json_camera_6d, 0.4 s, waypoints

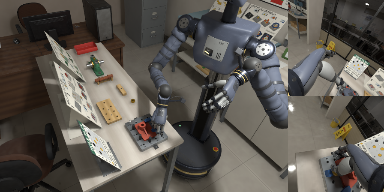R 95 186 1156, -2 73 68, -26 65 -71, 27, tips 17 30 123, 24 72 125, 6 72 125, -10 41 64, -22 40 57. L 246 0 833, -83 31 46, 16 -66 74, 96, tips 15 12 123, 21 -106 124, 4 -106 125, -13 -107 122, -28 -104 102. Camera 995, 3 -73 -68
{"right": {"position": [0.095, 0.186, 1.156], "rotation": [0.966, 0.193, -0.174, -0.259, 0.651, -0.713], "gripper": 0.027, "thumb": [0.017, 0.030, 0.123], "index": [0.024, 0.072, 0.125], "middle": [0.006, 0.072, 0.125], "ring": [-0.010, 0.041, 0.064], "little": [-0.022, 0.040, 0.057]}, "left": {"position": [0.246, 0.000, 0.833], "rotation": [-0.527, -0.689, -0.497, 0.162, -0.656, 0.737], "gripper": 0.096, "thumb": [0.015, 0.012, 0.123], "index": [0.021, -0.106, 0.124], "middle": [0.004, -0.106, 0.125], "ring": [-0.013, -0.107, 0.122], "little": [-0.028, -0.104, 0.102]}}

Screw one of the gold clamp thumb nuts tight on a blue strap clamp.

{"right": {"position": [0.096, 0.182, 1.143], "rotation": [0.967, 0.191, -0.166, -0.251, 0.648, -0.719], "gripper": 0.041, "thumb": [0.011, 0.018, 0.124], "index": [0.024, 0.075, 0.125], "middle": [0.006, 0.074, 0.125], "ring": [-0.010, 0.040, 0.066], "little": [-0.022, 0.040, 0.058]}, "left": {"position": [0.245, 0.000, 0.833], "rotation": [-0.528, -0.688, -0.497, 0.162, -0.656, 0.737], "gripper": 0.096, "thumb": [0.015, 0.012, 0.123], "index": [0.021, -0.106, 0.124], "middle": [0.004, -0.106, 0.125], "ring": [-0.013, -0.107, 0.122], "little": [-0.028, -0.104, 0.102]}}
